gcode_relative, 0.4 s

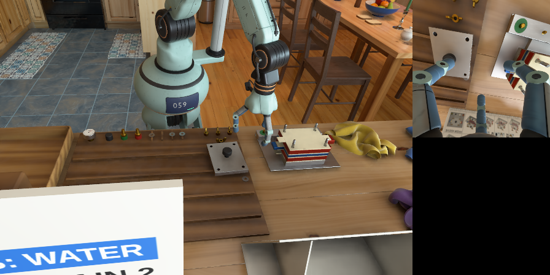R 448 113 130, 0 1 -100, 53 85 1, 97, tips 0 -62 146, 47 27 147, -47 27 147. Base. Camera 1040 -329 681, -70 32 -63, 38 92 5

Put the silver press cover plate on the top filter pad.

G91 G1 X-14.4 Y-71.7 Z-27.4 A0.2 B0.2 C-7.5 S65.4
M100 (thumb) 0.0 12.0 0.5
M100 (index) -12.6 -7.2 0.0
M100 (middle) 12.6 -7.3 0.0
